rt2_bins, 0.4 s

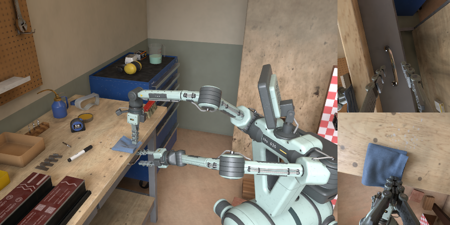R 572 -432 174, 5 -6 -100, -70 -71 0, 0. L 545 -442 57, 50 -80 -33, -24 24 -94, 45. Camera 979 731 926, -40 -80 -44, -89 45 0

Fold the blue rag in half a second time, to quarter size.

0 129 127 140 129 128 128 189 134 119 124 128 128 128 245
